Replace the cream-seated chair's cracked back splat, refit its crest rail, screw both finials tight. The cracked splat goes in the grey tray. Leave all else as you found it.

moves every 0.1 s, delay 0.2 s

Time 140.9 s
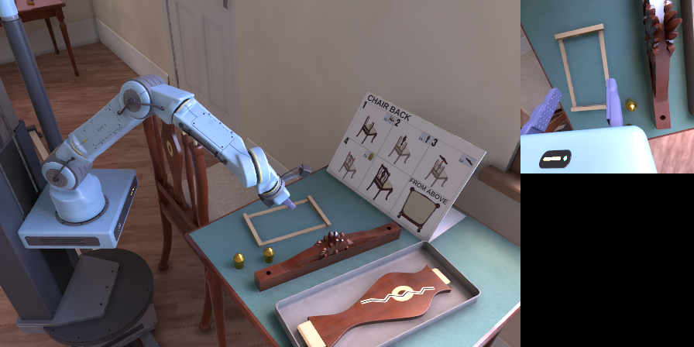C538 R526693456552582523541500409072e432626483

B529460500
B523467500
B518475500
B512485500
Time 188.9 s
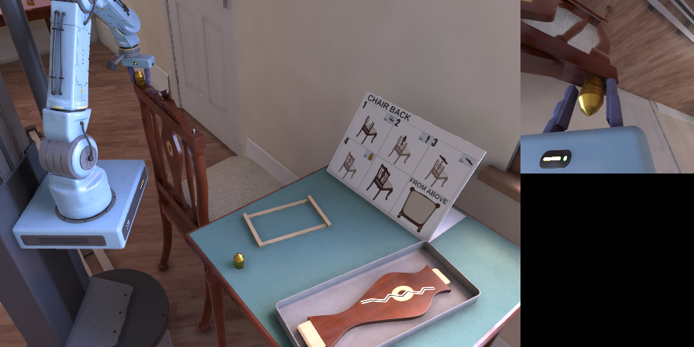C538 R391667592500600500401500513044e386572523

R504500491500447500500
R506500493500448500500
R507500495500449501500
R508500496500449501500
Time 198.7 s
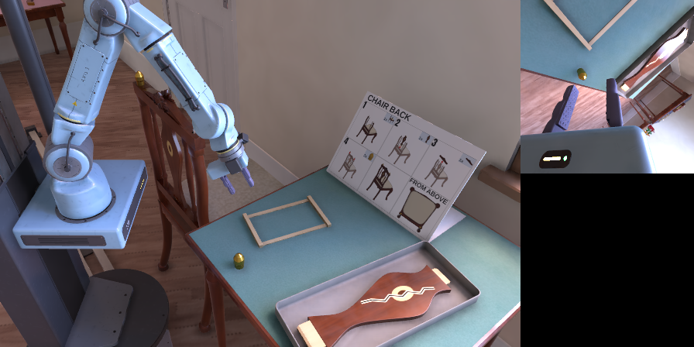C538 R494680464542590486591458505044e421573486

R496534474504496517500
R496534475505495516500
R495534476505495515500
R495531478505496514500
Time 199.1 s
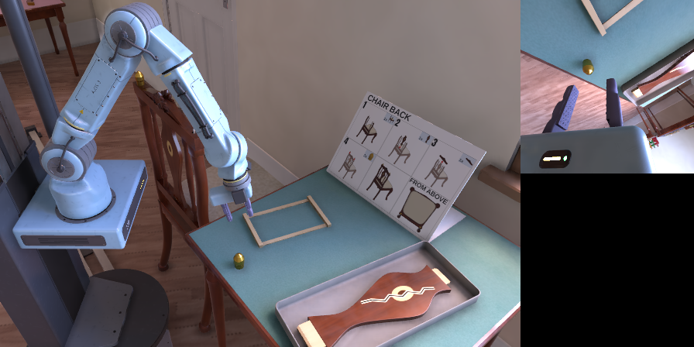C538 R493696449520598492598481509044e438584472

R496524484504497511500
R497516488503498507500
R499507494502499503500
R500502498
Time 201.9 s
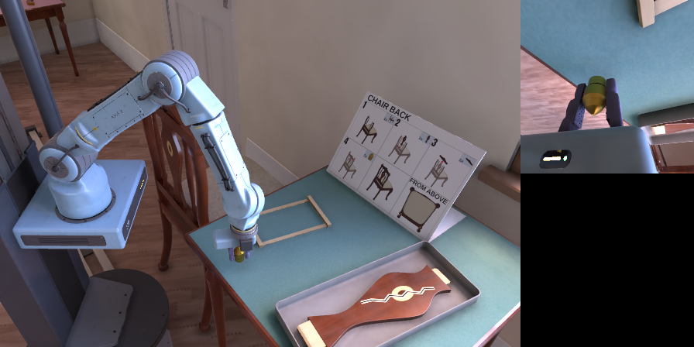C538 R490717441500600500597500526028e450598461

R503467517497455492500
R502465520496450490500
R501464521494448489500
R500463520492447489500
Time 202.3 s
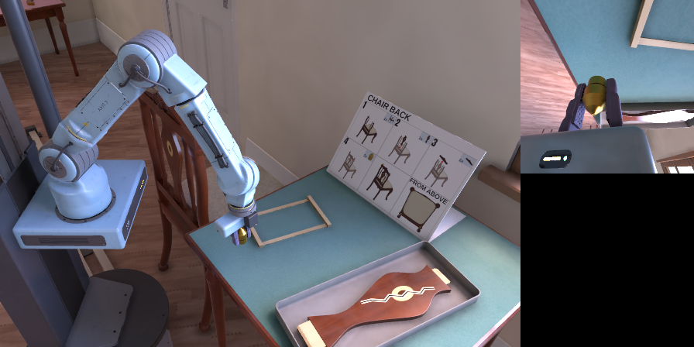C538 R491702448512599500560493580028e438586460

R499464520489448490500
R498464520487449490500
R496466523486449491500
R494469525485449494500
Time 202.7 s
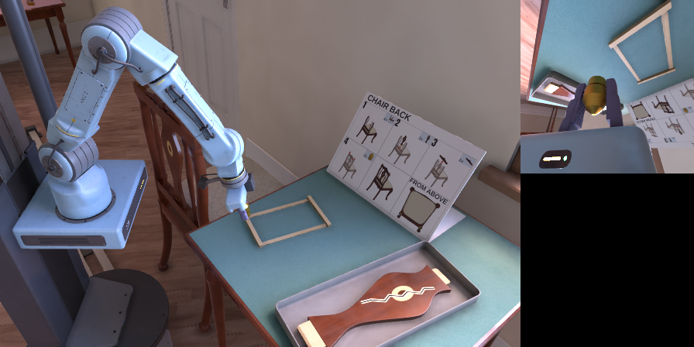C538 R491688456526596499494503600028e427578459

R490473530484449498500
R488478533484449502500
R486482536485449505500
R486484537485449505500
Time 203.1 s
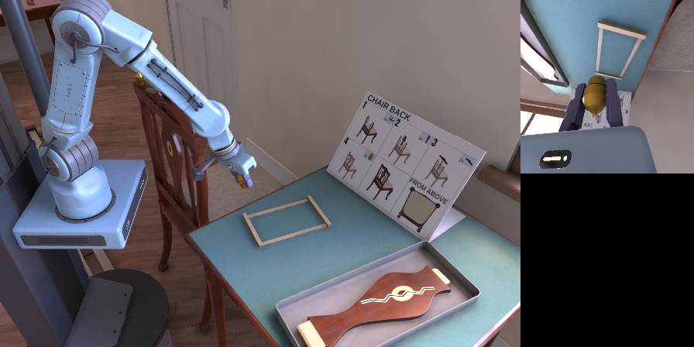C538 R488675468533594500427525563028e413570461

R486485537486448505500
R485484538486448504500
R485484537487448503500
R483483537488448503500e493497500
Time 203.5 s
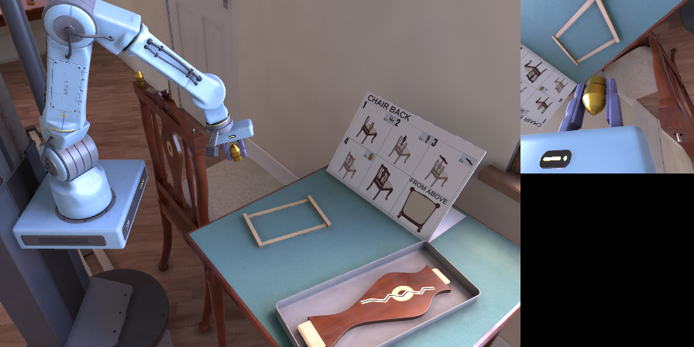C538 R480667486525597501406525477028e407567464

R481484533490449504500e493498498
R478486530491449505500e494498498
R474490526491448507500e497500496
R471494521492449509500
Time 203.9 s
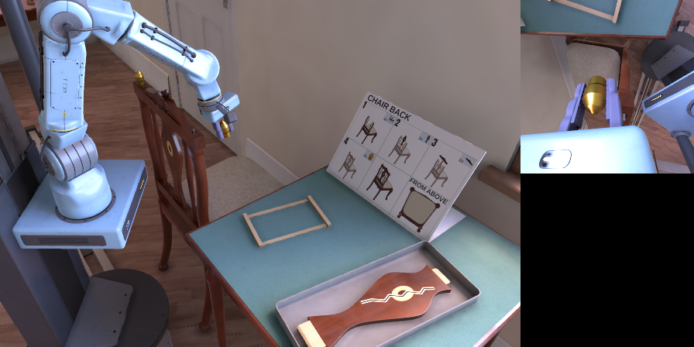C538 R472660501520598501451511414028e403566464

R470498517494454510500
R470501514496460511500
R474501509498469510500e513508482
R482499506499480507500e513509479
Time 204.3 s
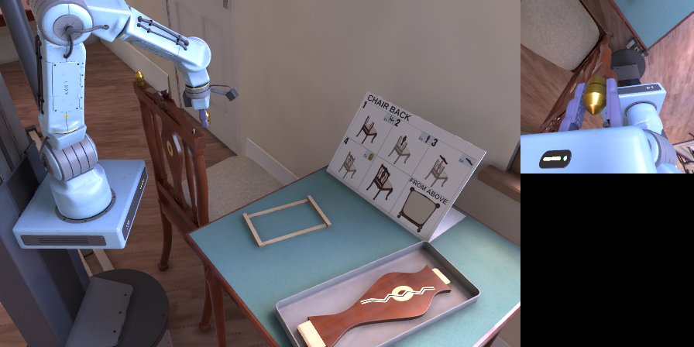C538 R459658509506600500519499402028e404567461

R490499503500490504500e509507486
Re504503494
hold
hold
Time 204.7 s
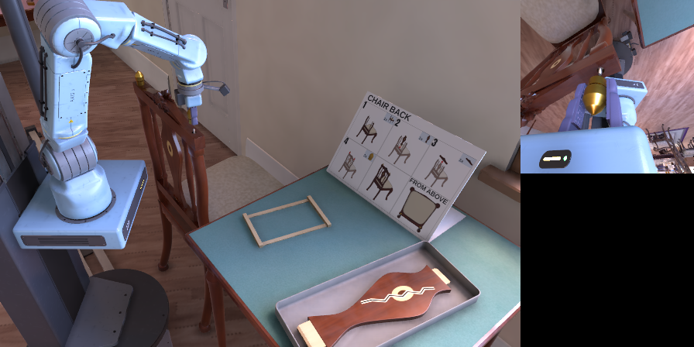C538 R453658511500600499538500407028e408570455

hold
R500505499e505502496
R500511498e510505493
R500512498501500500500e511506492
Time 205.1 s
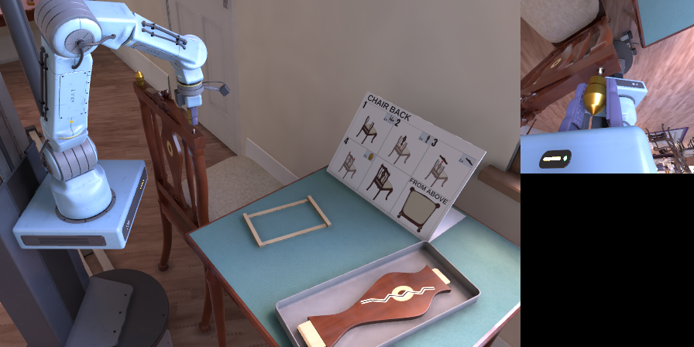C538 R453659511500600499537500407028e409570455

R500510499e510506493
R500508500500500499500e508504497
R500507500e505503499
R500504500e502501500
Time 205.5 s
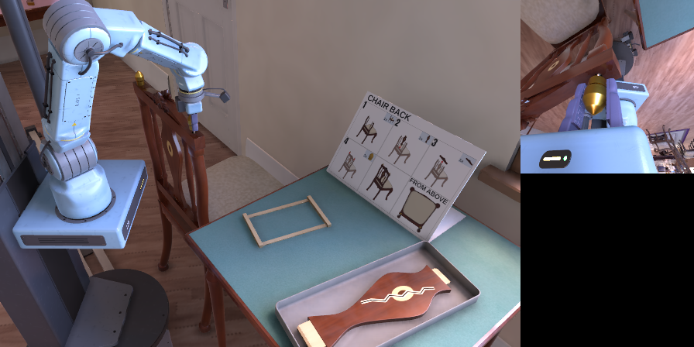C538 R454664510500600500537500407028e413572452

hold
hold
R500500500
R500502500
R500503500
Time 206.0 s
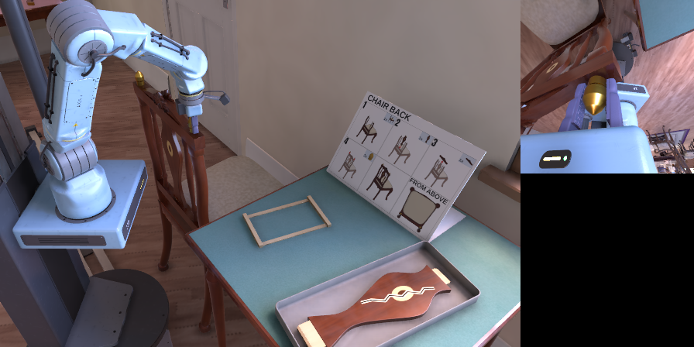C538 R454665510500600500537500407028e414573452

R500502500500502500500
R499502500500514500500
R497502500500528500500
R495502500500541500500
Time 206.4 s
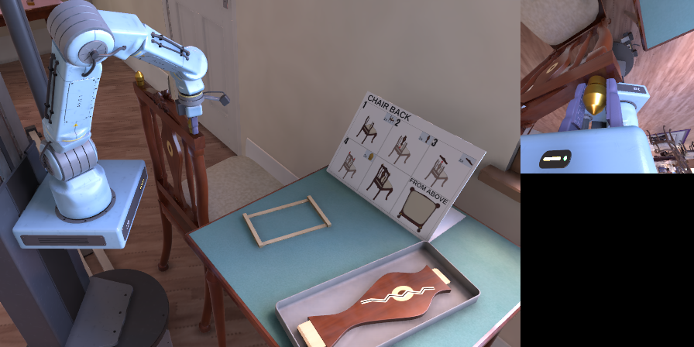C538 R453665510500600500534500406028e413572453

R494502501499551500500
R494502502499554500500
R494502503499555499500
R495502504499555499500
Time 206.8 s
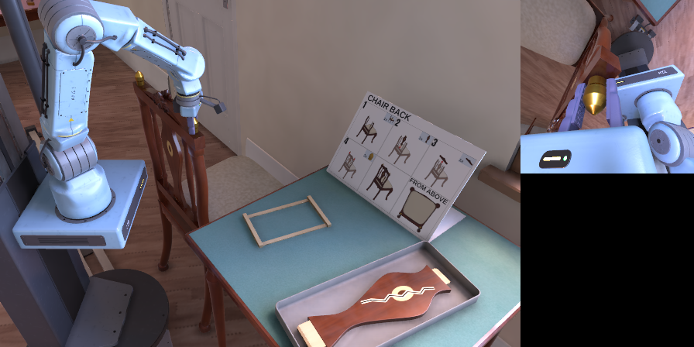C538 R451666510500600501470500405028e405567462

R496502505499556500500
R497502506499555500500
R499502506499554500500
R500502506499552500500
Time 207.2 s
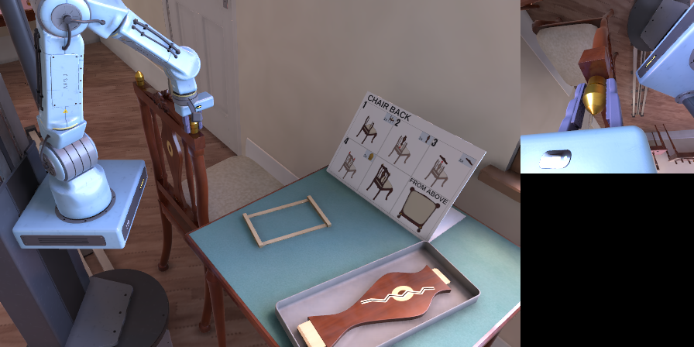C538 R449666512500600501409500457028e399564472

R501502506499551500500
R502502505499550500500
R504502505499550500500
R505502504499551500500
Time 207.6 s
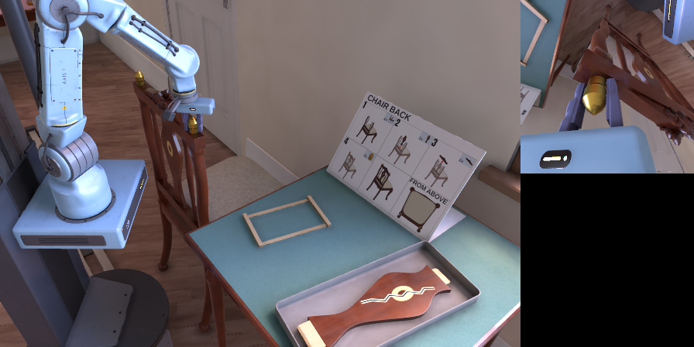C538 R449666515500600500406500533028e398564477

R505502503500550499500
R506502503499550499500
R507502501499552500500
R507502500499553500500
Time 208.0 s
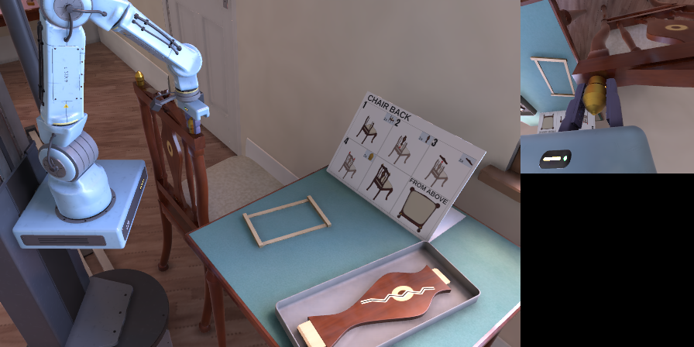C538 R450666517500600500453500589028e399564479

R507502499499553500500
R507502498499552500500
R506502497499553500500
R506502495499553500500
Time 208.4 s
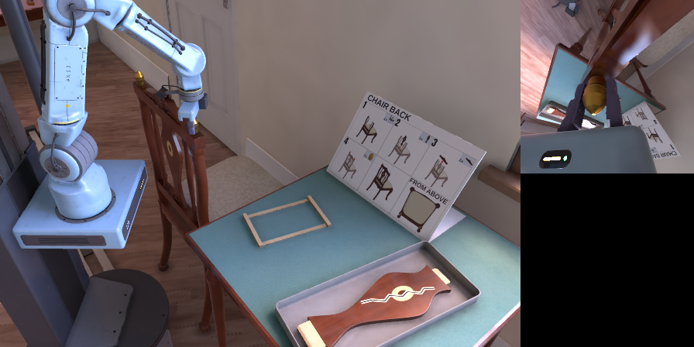C538 R453666517500600501520499598028e400564481

R505502494499554500500
R504502494499555500500e502501500
R502502493499554500500
R501502493499554500500
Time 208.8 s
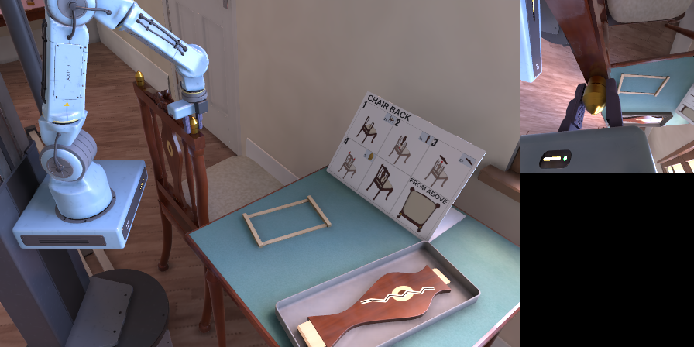C538 R455666516500600501584499554028e400564483

R500502493499553500500
R498502494499553500500
R497502494499553500500
R496502495500552500500
